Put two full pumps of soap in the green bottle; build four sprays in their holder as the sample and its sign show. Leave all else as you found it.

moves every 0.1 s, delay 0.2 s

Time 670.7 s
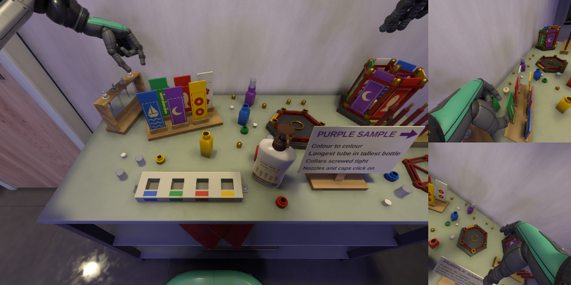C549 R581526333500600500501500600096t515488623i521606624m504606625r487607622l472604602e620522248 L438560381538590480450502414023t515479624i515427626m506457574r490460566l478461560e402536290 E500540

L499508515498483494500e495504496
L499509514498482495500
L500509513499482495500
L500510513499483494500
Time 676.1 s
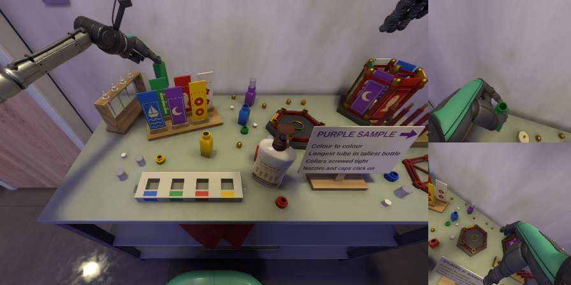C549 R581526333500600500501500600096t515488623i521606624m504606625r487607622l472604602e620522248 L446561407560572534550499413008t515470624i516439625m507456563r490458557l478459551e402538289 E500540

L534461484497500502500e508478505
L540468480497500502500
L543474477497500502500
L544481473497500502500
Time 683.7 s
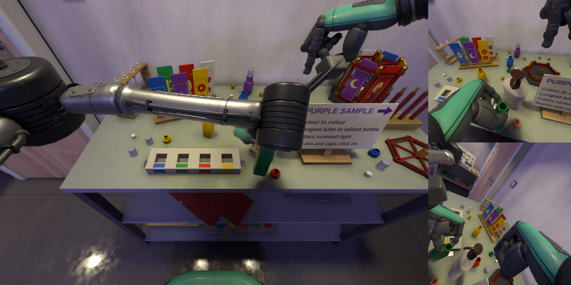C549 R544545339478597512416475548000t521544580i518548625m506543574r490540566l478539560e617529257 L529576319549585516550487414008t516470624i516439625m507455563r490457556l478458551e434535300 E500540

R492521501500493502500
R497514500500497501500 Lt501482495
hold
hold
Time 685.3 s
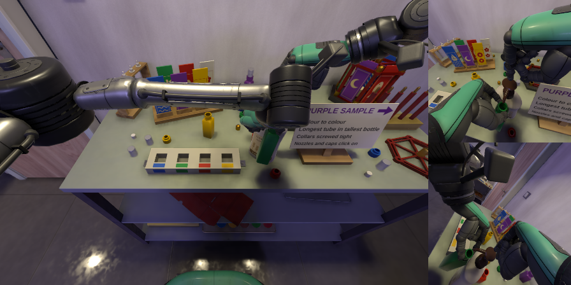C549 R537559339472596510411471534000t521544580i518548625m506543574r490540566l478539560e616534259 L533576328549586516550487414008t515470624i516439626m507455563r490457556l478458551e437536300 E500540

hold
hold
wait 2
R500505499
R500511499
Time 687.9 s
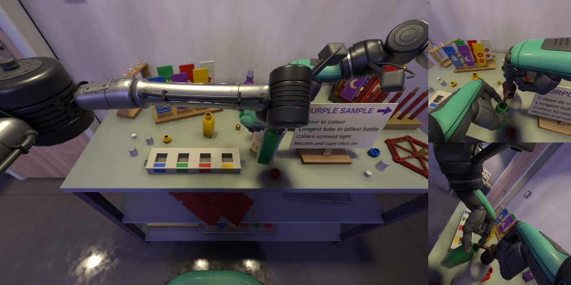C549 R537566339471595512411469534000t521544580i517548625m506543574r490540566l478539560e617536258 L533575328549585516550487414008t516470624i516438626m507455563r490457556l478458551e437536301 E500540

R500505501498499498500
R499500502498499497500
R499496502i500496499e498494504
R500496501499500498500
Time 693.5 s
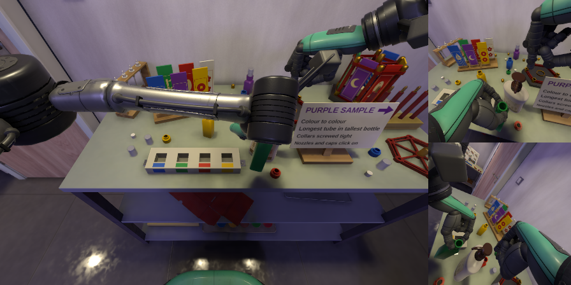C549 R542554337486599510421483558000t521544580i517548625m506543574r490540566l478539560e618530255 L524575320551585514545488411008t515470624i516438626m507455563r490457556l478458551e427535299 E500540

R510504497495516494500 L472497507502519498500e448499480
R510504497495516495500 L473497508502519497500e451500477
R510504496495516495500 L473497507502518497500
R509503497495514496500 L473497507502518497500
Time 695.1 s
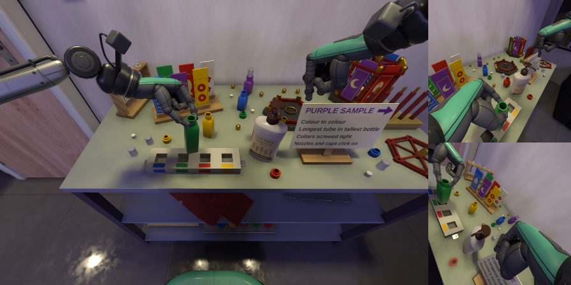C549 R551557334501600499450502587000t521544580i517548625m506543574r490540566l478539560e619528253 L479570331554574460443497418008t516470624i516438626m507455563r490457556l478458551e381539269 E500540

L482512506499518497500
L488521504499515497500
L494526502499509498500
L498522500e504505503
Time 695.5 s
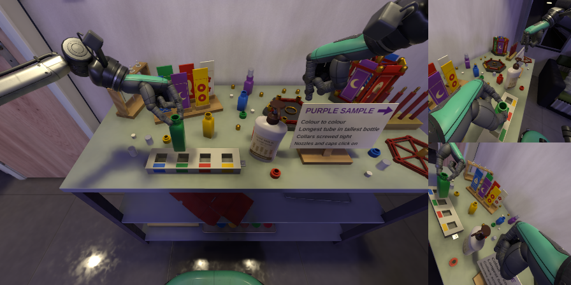C549 R551557334501600499450502587000t521544580i517548625m506543574r490540566l478539560e619528253 L471574333546571447424500435008t516470624i516438626m507455563r490457556l478458551e385544273 E500540

L500512499
hold
hold
hold
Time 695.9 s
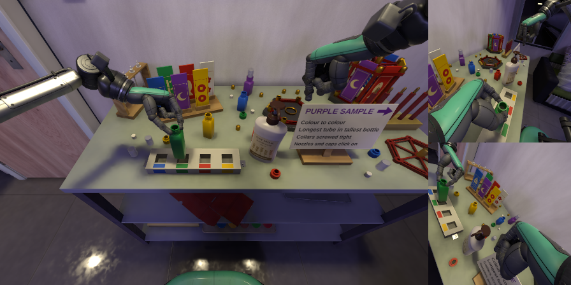C549 R551557334501600499450502587000t521544580i517548625m506543574r490540566l478539560e619528254 L470580333545570445422500437008t516470624i516438626m507455563r490457556l478458551e386546274 E500540

hold
hold
hold
hold
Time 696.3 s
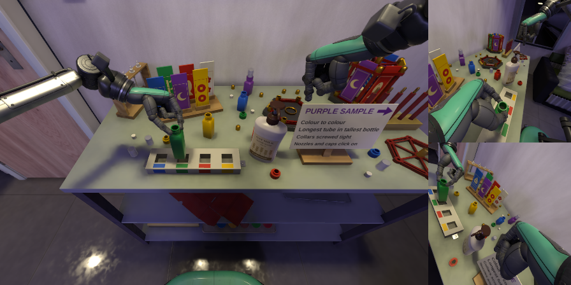C549 R551557334501600499450502587000t521544580i517548625m506543574r490540566l478539560e619528253 L470580333545571445422500437008t516470624i516438626m507455563r490457556l478458551e386546274 E500540

hold
L500500500
hold
hold
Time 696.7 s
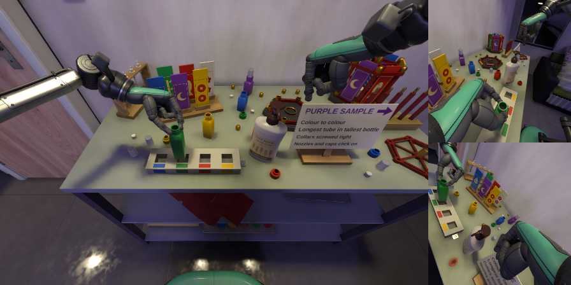C549 R551557334501600499450502587000t521544580i517548625m506543574r490540566l478539560e619528254 L470580333545571445422500437008t516470624i516438626m507455563r490457556l478458551e385546274 E500540

L501501499
L502503499500498500500
L502504499500496500500
L502504499501496500500
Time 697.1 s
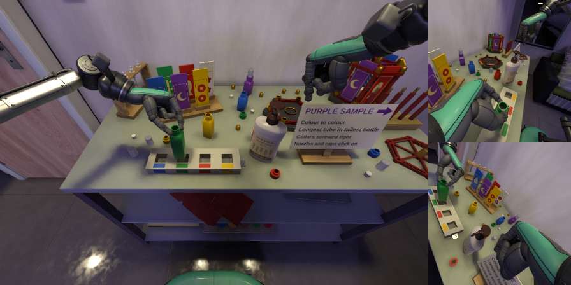C549 R551557334501600499450502587000t521544580i517548625m506543574r490540566l478539560e619528254 L471581333545571445423500436008t516470624i516438626m507455563r490457556l478458551e385546274 E500540

L502505499501496500500
L502505499500497500500
L501504500
L500503500
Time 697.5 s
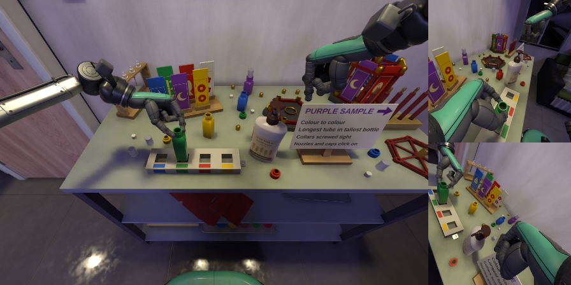C549 R551557334501600499450502587000t521544580i517548625m506543574r490540566l478539560e619528254 L472583333548571448427500432008t516470624i516438626m507455563r490457556l478458551e384547272 E500540

L500503500
L500503500
L500504500
L500505500
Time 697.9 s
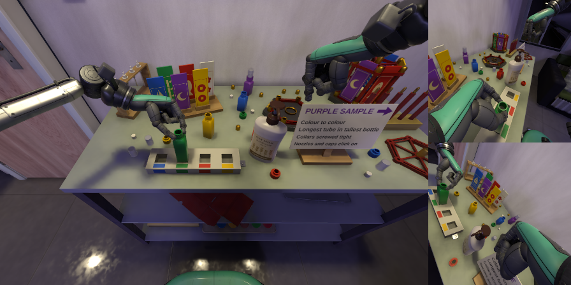C549 R551557334501600499450502587000t521544580i517548625m506543574r490540566l478539560e619528254 L472585333548571448427500432008t516470624i516438626m507455563r490457556l478458551e384547272 E500540

L500505500
L500505500
L500506499
L500506499t501483495
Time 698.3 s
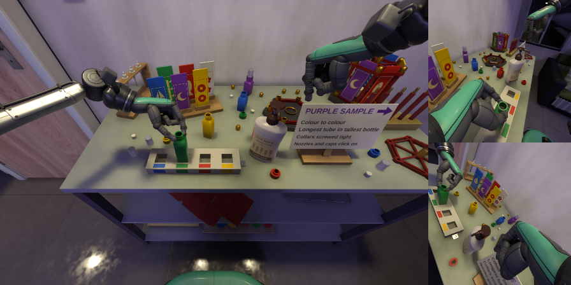C549 R551557334501600499450502587000t521544580i517548625m506543574r490540566l478539560e619528254 L472587333548571448427500432008t516470624i516438626m507455563r490457556l478458551e384548272 E500540

L500505500
L500505500
L500505500
L500506500
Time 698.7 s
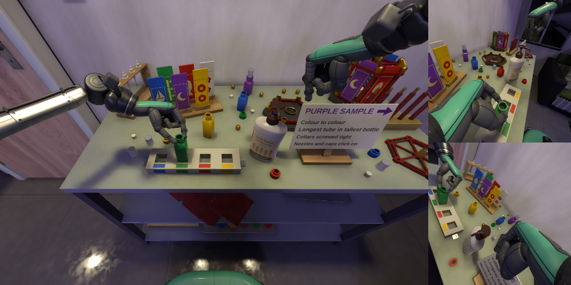C549 R551557334501600499450502587000t521544580i517548625m506543574r490540566l478539560e619528254 L472589333548571448427500432008t515470624i516438626m507455563r490457556l478458551e385549272 E500540

L500505500
L500500500
hold
hold
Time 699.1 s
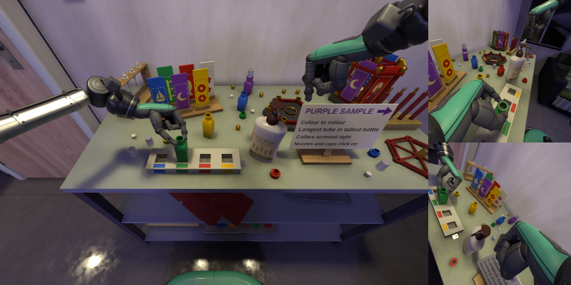C549 R551557334501600499450502587000t521544580i517548625m506543574r490540566l478539560e619528254 L472591333548571448427500432008t516470624i516439626m507455563r490457556l478458551e385550272 E500540

hold
hold
hold
L500500500t501484495i502517494
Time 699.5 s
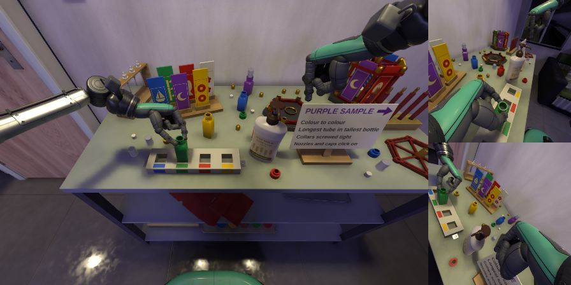C549 R551557334501600499450502587000t521544580i517548625m506543574r490540566l478539560e619528254 L472591333548571448427500432008t516470624i516439626m507455563r490457556l478458551e385550272 E500540

L500499500t500492498i501508498
Lt500501500i501500500
L500499500i500499500
L500498500t500502500i500498500
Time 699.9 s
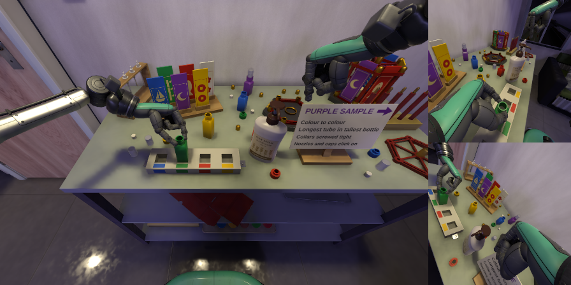C549 R551557334501600499450502587000t521544580i517548625m506543574r490540566l478539560e619528254 L472591333548571448427500432010t515471624i516438626m507455563r490457556l478458551e385550272 E500540

Lt500502500
L500498499t500503500i500497500
L500498499t500506500i500493500m500500502r500501502l500501501
L500496500t500504500m500501507r500502506l501502505
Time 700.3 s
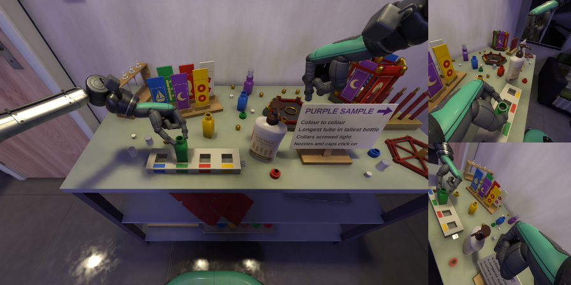C549 R551557334501600499450502587000t521544580i517548625m506543574r490540566l478539560e619528254 L472590333548571448427500432013t515474624i516436626m507455563r490457556l478458551e385549272 E500540

L500487500t500502500m500501509r500501505l500501504
L500479499502500502500m500501508r500501503l500501503
L501478499506500505500m500500505r500502503l501502503
L502482498509500509500r500502504l501502503
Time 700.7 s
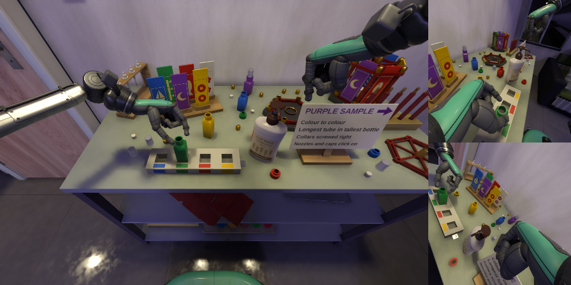C549 R551557334501600499450502587000t521544580i517548625m506543574r490540566l478539560e619528253 L472585333547572449427500432020t515477624i516429626m507457571r490459561l478460555e384548272 E500540

L501485498511500511500
L501486499512500511500m500500501
L502488499510500509500r500499501l500499501
L501492499507500506500r500499501
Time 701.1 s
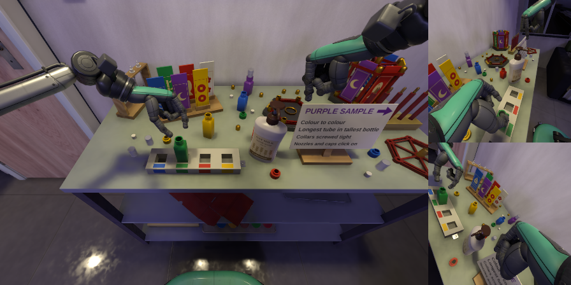C549 R551557334501600499450502587000t521544580i517548625m506543574r490540566l478539560e619528254 L472579333536585461427500432020t515477624i516429626m507456574r490461565l479462558e382542271 E500540

L500496499503500503500r500499501
Ll501500501
L500500499500500500500
hold
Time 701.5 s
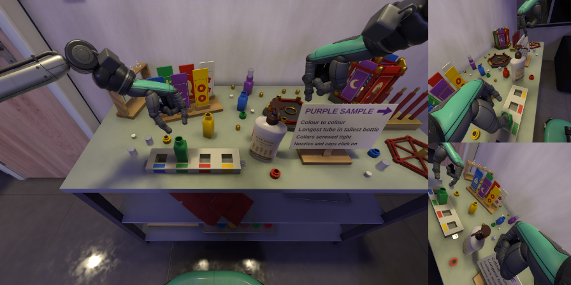C549 R551557334501600499450502587000t521544580i517548625m506543574r490540566l478539560e619528254 L472577333531589467427500431020t515477624i516429626m507457574r490460566l478461559e382540271 E500540

L500500500
Lt500504501i500495500m499500504
Lt500514502i501484501m499497520
Lt500526501i504474500m498476542
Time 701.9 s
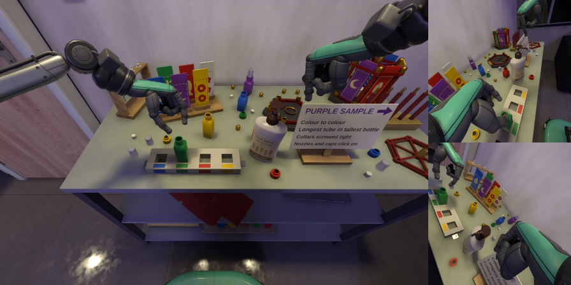C549 R551557334501600499450502587000t521544580i517548625m506543574r490540566l478539560e619528254 L472577333531589467427500431020t515477624i516429626m507457574r490460566l479461559e382540271 E500540

Lt500529498i507472498m499445545
Lt500522497i506480497m500449530
Li505490498m502459509
Lm502482500
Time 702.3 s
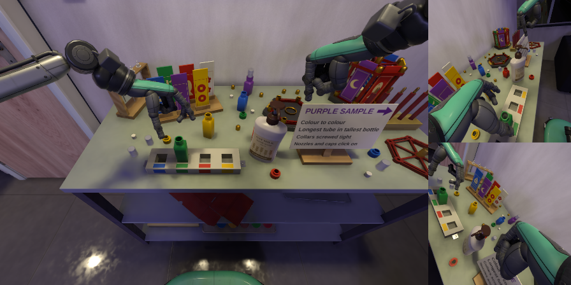C549 R551557334501600499450502587000t521544580i517548625m506543574r490540566l478539560e619528254 L472577333531589467427500431088t515508624i522397625m505412625r490460566l479461559e382540271 E500540

Li501500500
L499499499t500498501i500503501m500504500
L492495496501504501500t500492501i500508501m500512500
L482489493503508503500t500489501i500513501m500512500
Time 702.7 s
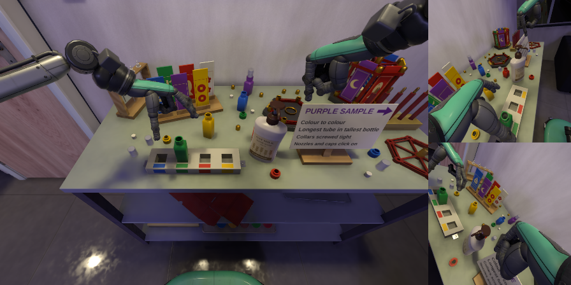C549 R551557334501600499450502587000t521544580i517548625m506543574r490540566l478539560e619528254 L472577332531589467427500431096t515512623i524395624m506396625r490460566l479461559e382540271 E500540

L474484491504511503500t500487501i500513500m500512500
L469481489505513503500i500511500m500512500e492490489
L467480488505514504500t500495499i500512500m500512500
L466479488506514504500t500497498i500505500m500505500
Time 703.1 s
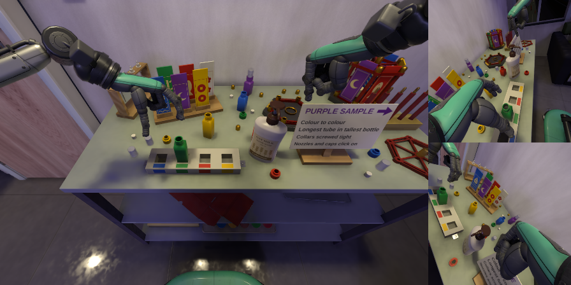C549 R551557334501600499450502587000t521544580i517548625m506543574r490540566l478539560e619528254 L461571329523592468418501443071t515497626i524410625m506412625r490460566l479461559e379538266 E500540

L466480488506514504500t500492499i500505500m500504500
L465480488506515503500t500499500i500501500m500501500
L465480487505515503500t500495500i500505499m500505499r500500499l500499499
L466480487505514503500t500497500i500502500m500501500r500500501l500499500
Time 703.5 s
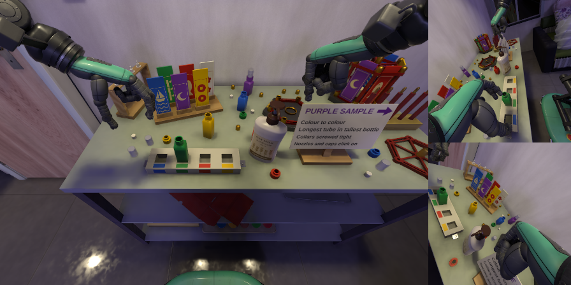C549 R551557334501600499450502587000t521544580i517548625m506543574r490540566l478539560e619528254 L446563324512596473408501462058t515492624i524417625m506419625r490460566l479461559e375535260 E500540

L467480488506514503500t500495500
L469481489506513502500t500498500i500501500m500500501r500500501l500500501
L475486491504510501500t500492500i500505500m500504500r500500498l500500499
L483490493502508501500t500498500i500501500m500501500r500500499l500501500
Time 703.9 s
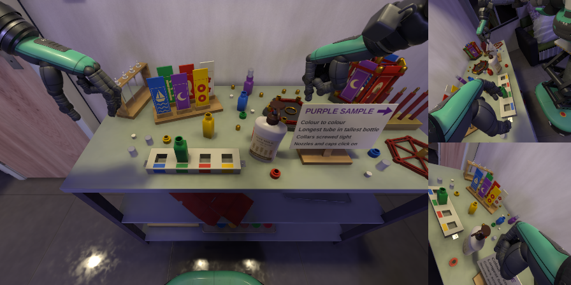C549 R551557334501600499450502587000t521544580i517548625m506543574r490540566l478539560e619528254 L432555319504598481402500481053t515488624i524420625m506420625r490460566l479460559e373533255 E500540

L491494497i500499500m500498500
Li500497500r500500501
L500500500
hold
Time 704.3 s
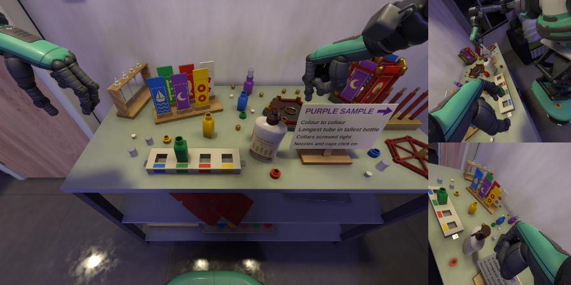C549 R551557334501600499450502587000t521544580i517548625m506543574r490540566l478539560e619528254 L427552318502598482401500488051t515486624i524421625m506420625r490460566l478461559e372532254 E500540

hold
B501495500
B503487500
B504478500
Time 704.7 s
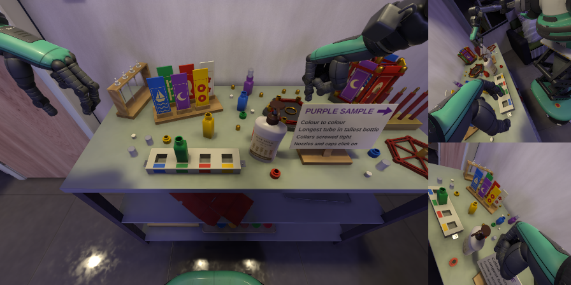C549 R551557334502600499450502587000t521544580i517548625m506543574r490540566l478539560e619528254 L427552318502598482401500488052t515486624i524420625m506420625r490460566l478461560e373532254 E500540

B506469500
B508461500
B510453500
B511447500
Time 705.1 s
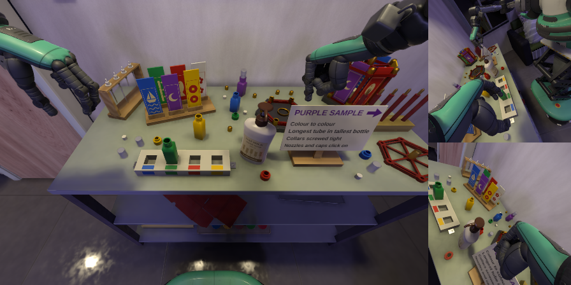C549 R551557334502600499450502587000t521544580i517548625m506543574r490540566l478539560e619528254 L427552318502598482401500488052t515486624i524420625m506420625r490460566l478461560e373532254 E500540

B512442500
B512438500
B513434500
B514431500
